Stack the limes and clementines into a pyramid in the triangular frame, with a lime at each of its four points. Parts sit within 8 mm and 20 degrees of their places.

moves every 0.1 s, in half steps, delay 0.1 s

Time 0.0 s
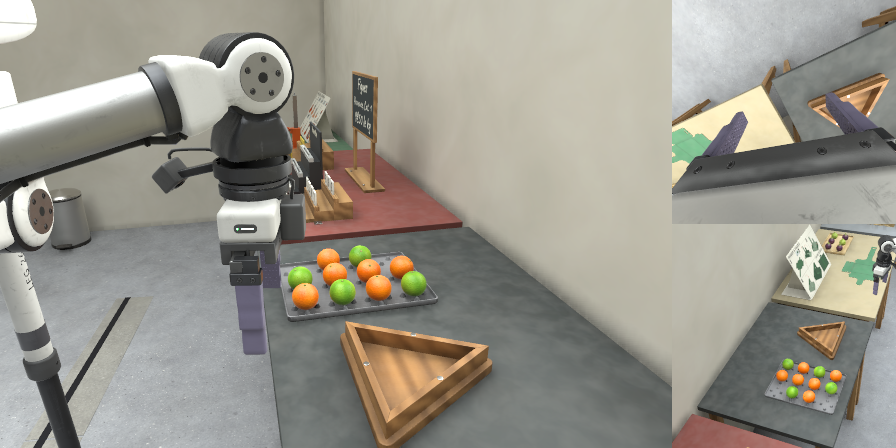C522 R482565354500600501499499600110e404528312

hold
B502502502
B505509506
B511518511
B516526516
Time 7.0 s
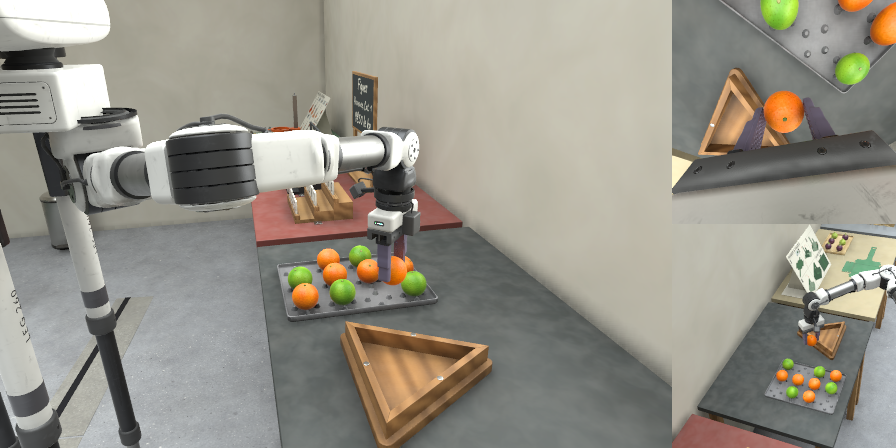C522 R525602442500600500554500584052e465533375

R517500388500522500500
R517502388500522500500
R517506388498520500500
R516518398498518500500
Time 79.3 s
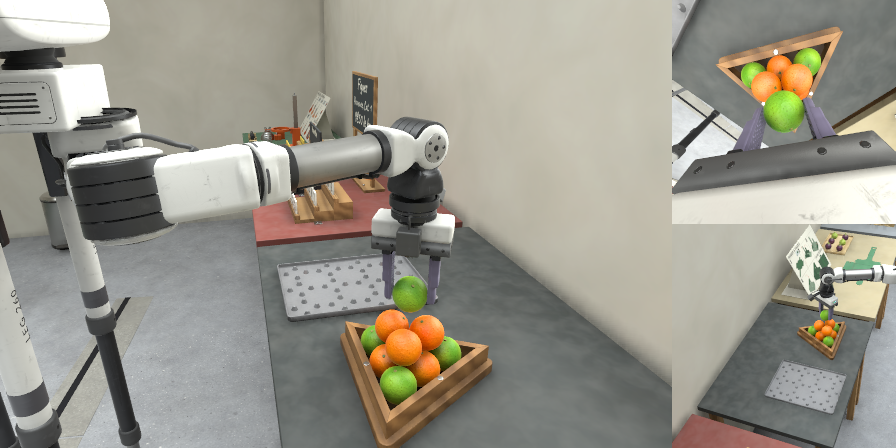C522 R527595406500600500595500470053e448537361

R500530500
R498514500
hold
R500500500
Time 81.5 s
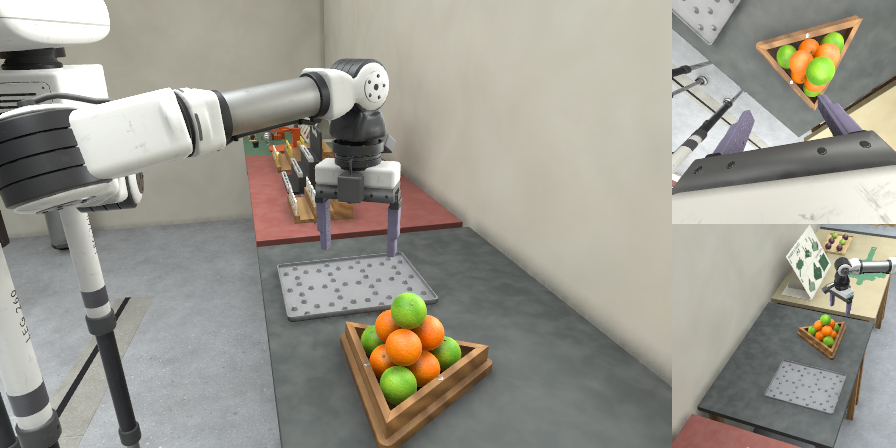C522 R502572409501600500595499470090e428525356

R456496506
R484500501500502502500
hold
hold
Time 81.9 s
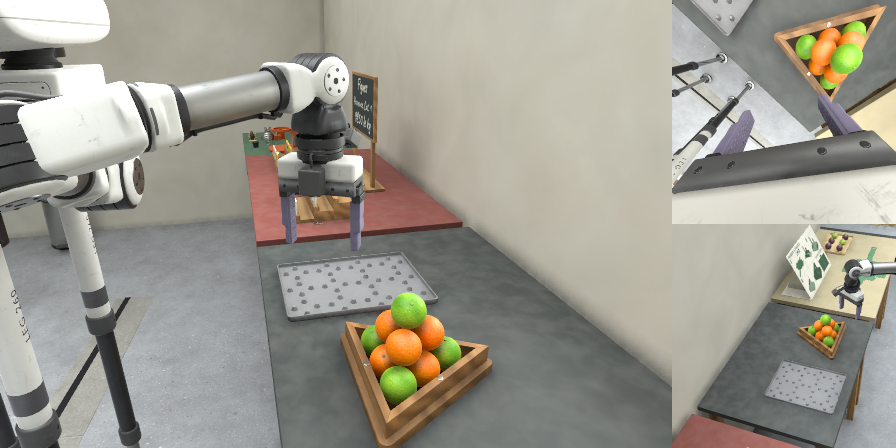C522 R494571410500600500595500469090e424524355

hold
hold
hold
hold
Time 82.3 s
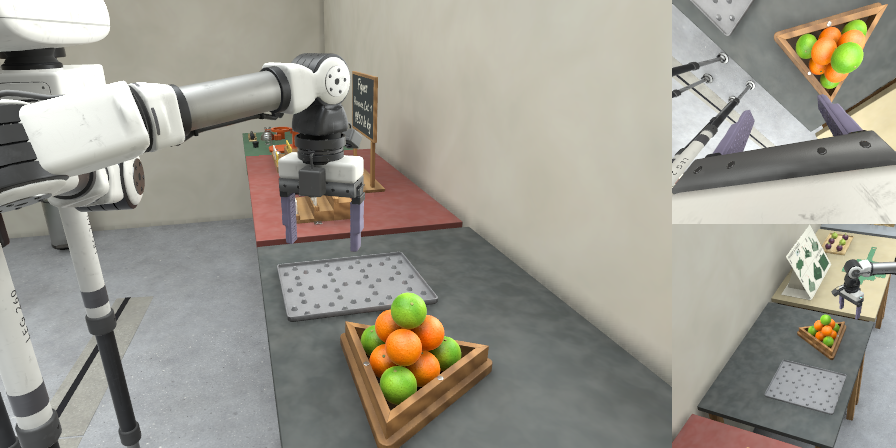C522 R495571410500600500595500469090e424524355

hold
hold
hold
hold
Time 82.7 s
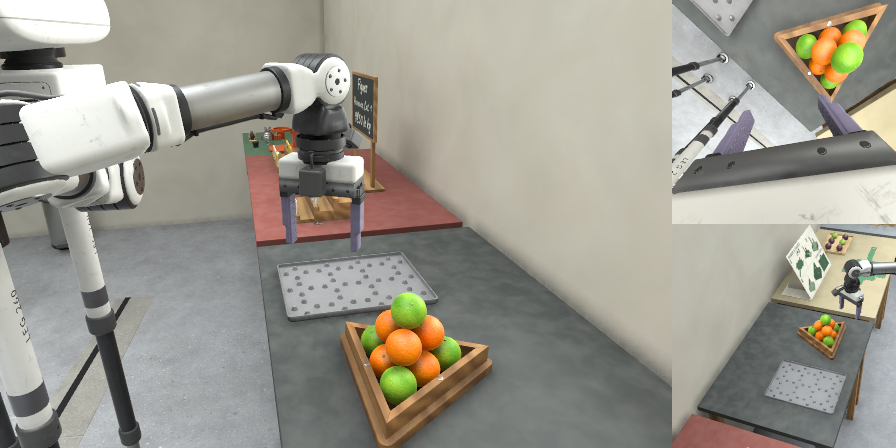C522 R495571410500600500595500469090e424524355

done
